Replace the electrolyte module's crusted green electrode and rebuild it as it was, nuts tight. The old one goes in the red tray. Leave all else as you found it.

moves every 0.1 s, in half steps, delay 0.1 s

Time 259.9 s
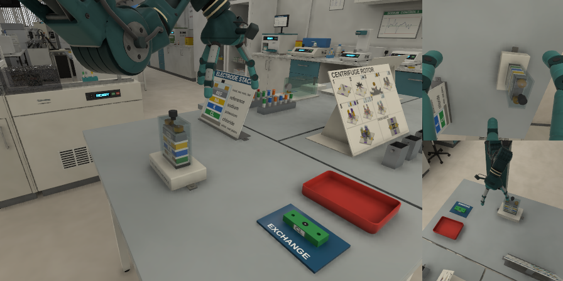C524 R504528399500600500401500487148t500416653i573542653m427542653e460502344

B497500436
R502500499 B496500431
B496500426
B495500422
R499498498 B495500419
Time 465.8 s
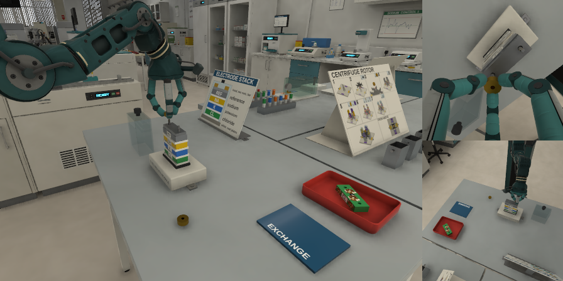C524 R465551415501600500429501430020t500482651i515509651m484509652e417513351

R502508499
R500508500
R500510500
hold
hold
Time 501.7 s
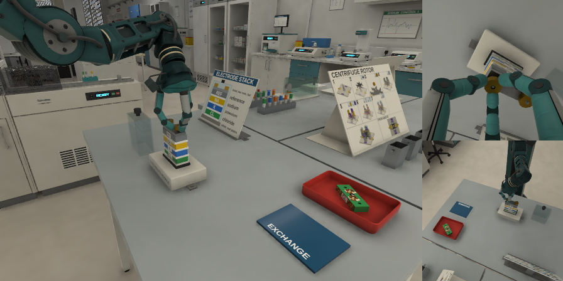C524 R474555401501600499447501585020t500482651i516509651m484509652e426501363

R502500499502488501500t500499500i501500500m499500500
R502500499502458501500t500499500m499501500
R502500499500424500500t500498500i501501500m499501500
R500500500500404500500t500498500i502501500m498501500
R498500501500400500500t500496500i504502500m495503500
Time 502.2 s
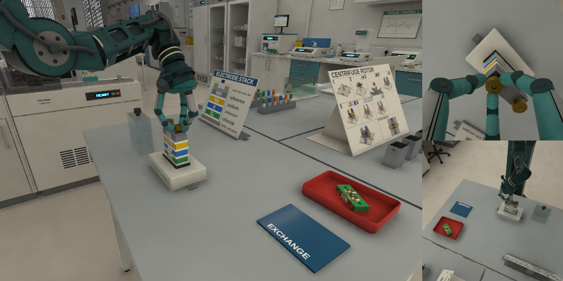C524 R474555401500600500419500559025t500480651i518511652m482510652e423505359

R500500500502402499500t500495501i504502500m495503500
R500500500502402499500t500495501
R499500498502404499500
R497500495502410499500
R481498476502442499500
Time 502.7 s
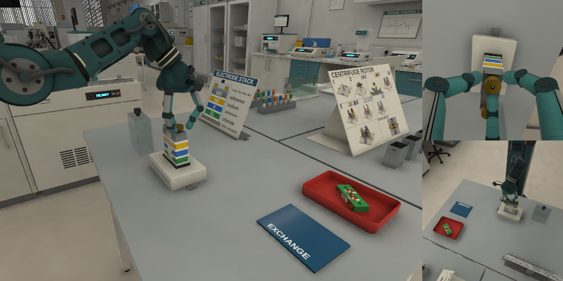C524 R474555401500600500403500475036t500474652i522513652m477514652e418514348

R464496460
R464498458500496500500i501500500
R471502470
R476502488t500508498
R481500505t500506498
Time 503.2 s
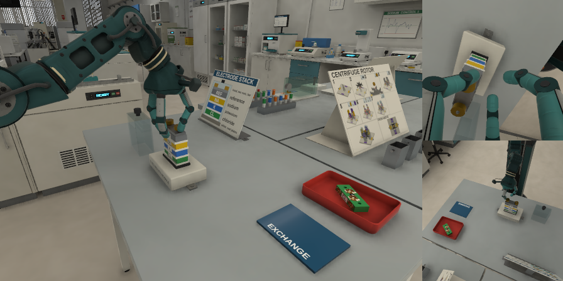C524 R468554393500600501409501458038t500472653i523513652m476514652e412520338

R486500518t500502500
R492502525t500499500
R496502532t500497501
R504500536t500494502
R510500537t500492503
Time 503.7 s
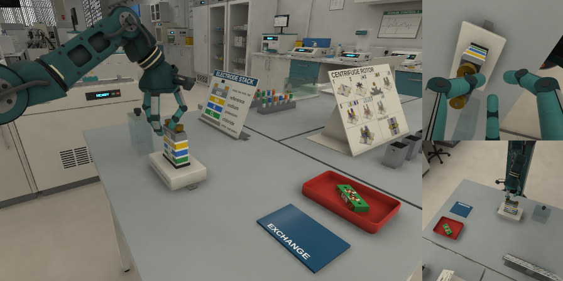C524 R465554398500600500409500459032t500480650i523513652m476514652e411519340

R516502529t500489504
R523500517t500487504
R524502498t500487504
R522502482t500490503
R514500469
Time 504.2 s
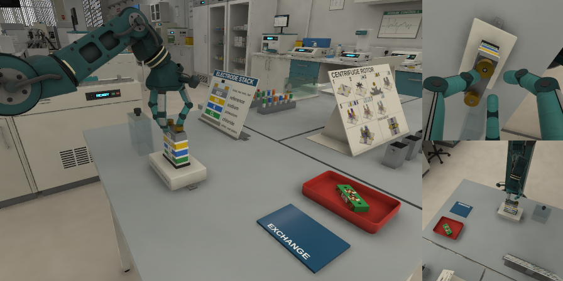C524 R468554403500600501409500458040t500469654i523513652m476514652e414517344

R506500461t500499500
R500502461t500505499
R491502465t500509498
R484502473t500512497
R480502487t500513497
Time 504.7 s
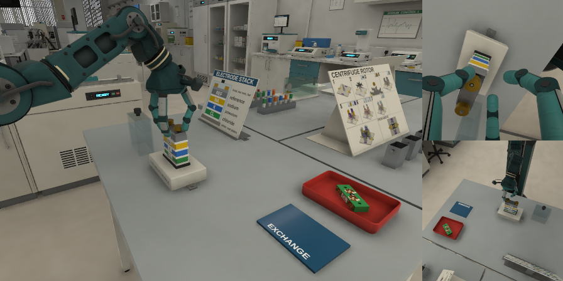C524 R469554394500600501409501458043t500464655i523513652m476514652e413519340

R480500501t500511497
R484500517
R490502525t500499500
R498502532t500497501
R505500534t500494502
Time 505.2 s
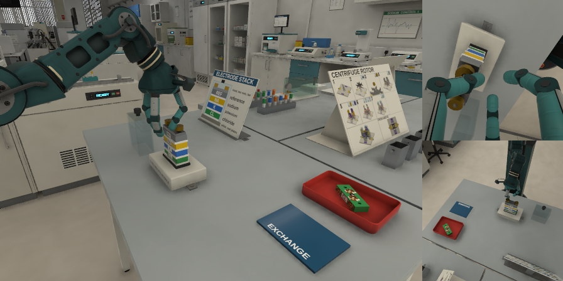C524 R465555397500600500409500459033t500479650i523513652m476514652e411520339

R511500534t500492503
R518502528t500489504
R525500514t500488504
R524500496t500488504
R520502480t500491502
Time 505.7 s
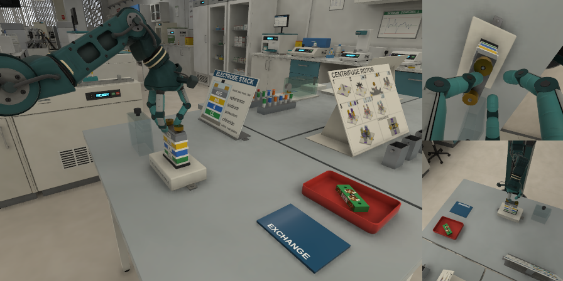C524 R467554403500600500409500458037t500474652i523513652m476514652e414517344

R514502469
R508502461
R499502459t500504499
R490502463t500508499
R484502471t500511498
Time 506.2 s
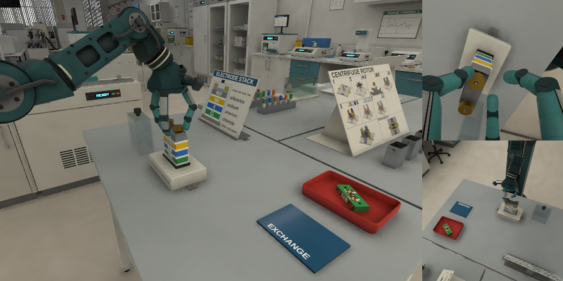C524 R469555396500600501409501458045t500462655i523513652m476514652e414519341

R480500487t500513498
R480500501t500512497
R486500516t500507498
R490502525
R498502532t500499500
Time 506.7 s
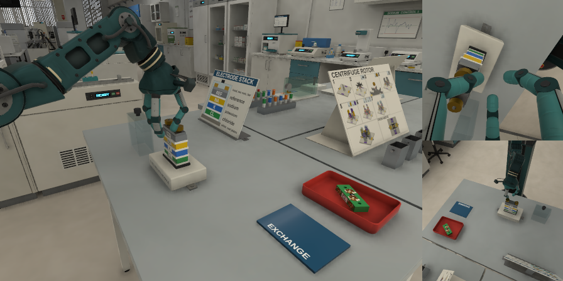C524 R465555395500600500409500459034t500478651i523513652m476514652e411520339

R504500532t500496501
R510500530t500493502
R516500527t500490503
R521500515t500488504
R522502498t500487504
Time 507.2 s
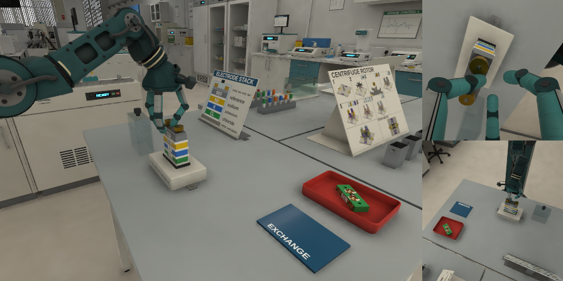C524 R466555403500600500409500458033t500479650i523513652m476514652e413518344

R521502480t500489504
R517502471t500491503
R511504470
Rt500502500
Rt500506499
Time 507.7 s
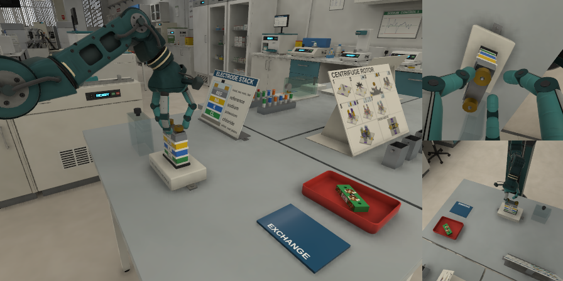C524 R470555400500600501409501458044t500463655i523513652m476514652e414518343

Rt500509498
Rt500511497
Rt500512497
R495502481t500513497
R491500467t500514496
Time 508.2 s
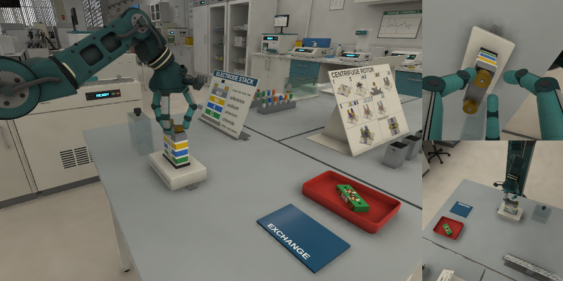C524 R470555400500600501409501458042t500465654i523513652m476514652e414518342

R486502462t500515496
R480500470t500517495
R476500488t500515495
R478500504t500505498
R486502516t500495502
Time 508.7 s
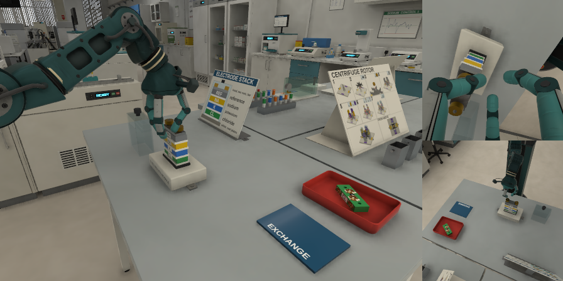C524 R466555393500600501409500459031t500482649i523513652m476514652e412520338

R494502524t500492503
R500500529t500493502
R503498532t500493502
R509500533t500491503
R516502529t500489504
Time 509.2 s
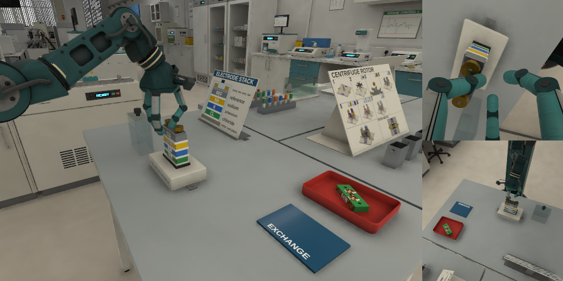C524 R464555399500600500409500459032t500481650i523513652m476514652e412519342

R523502517t500487504
R527502499t500487504
R521502480t500490503
R514500467
R506500461t500499500
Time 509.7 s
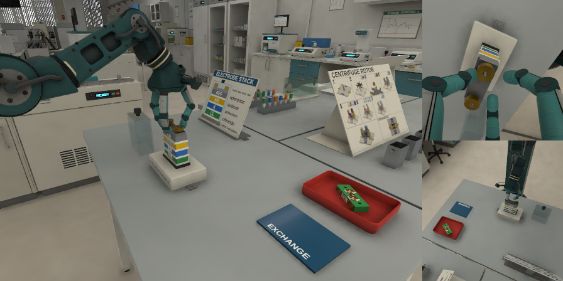C524 R469555401500600501409500458042t500466655i523513652m476514652e414517344

R498500461t500504499
R491502465t500508498
R484502473t500511497
R480500487t500513497
R480500501t500512497
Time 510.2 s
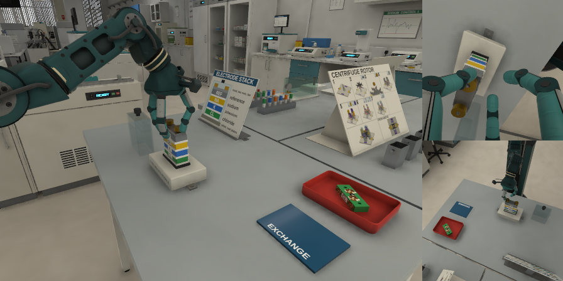C524 R468555393500600500409500459041t500467654i523513652m476514652e412520339

R484500517t500508498
R490502525t500502500
R498500532t500499501
R504500532t500496501
R510500530t500492502
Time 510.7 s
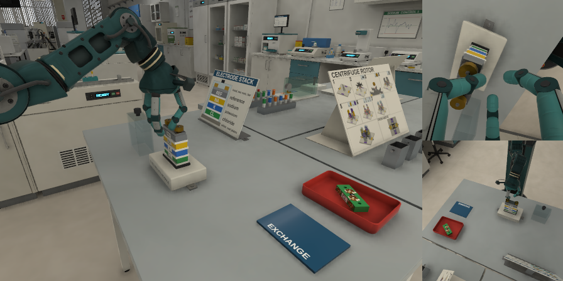C524 R465555398500600500409500459032t500481650i523513652m476514652e411519340

R516500527t500490503
R521500517t500487504
R525500501t500485505
R524500483t500485505
R522500467t500484505
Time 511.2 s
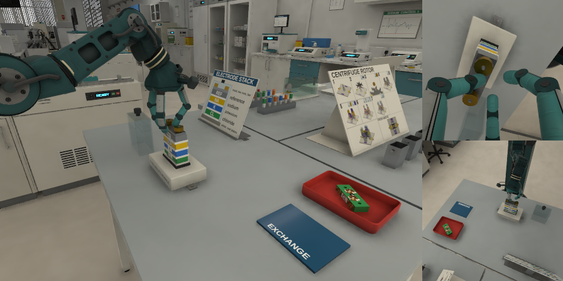C524 R466555403499600501409500458033t500480650i523513652m476514652e414517344

R521502455t500484504
R520504445t500484504
R518504437t500485503
R517506433t500487503
R519506439
